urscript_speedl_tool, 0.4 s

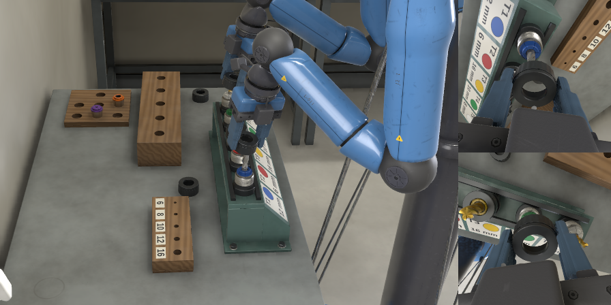R 38 703 1397, -23 97 -1, -56 -12 82, 49. L 61 711 1143, -17 98 13, -93 -11 -35, 49. Base. Camera 947, 2 54 84, 100 -4 0

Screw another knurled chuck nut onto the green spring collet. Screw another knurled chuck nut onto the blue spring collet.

speedl(in_tool([-0.002, -0.003, 0.009, 0.02, -0.03, 0.00]), a=5) # right
rq_move(153) # right
speedl(in_tool([0.003, -0.002, 0.009, 0.02, 0.04, 0.00]), a=5) # left
rq_move(151) # left
set_base([0.000, 0.000, 0.000])
